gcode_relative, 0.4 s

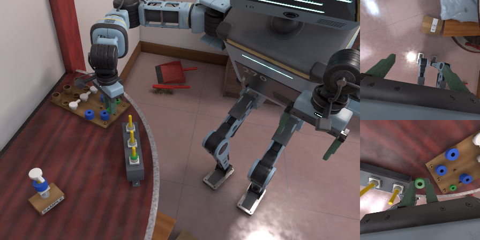R 510 -375 120, 0 -1 -100, -14 -99 1, 21. L 380 206 297, 0 0 -100, 0 -100 0, 110. Base. Camera 961 229 805, -59 -40 -70, -63 77 9

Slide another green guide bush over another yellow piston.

T1 G91 G1 X20.1 Y93.0 Z35.9 A0.0 B0.0 C0.0 S8.7
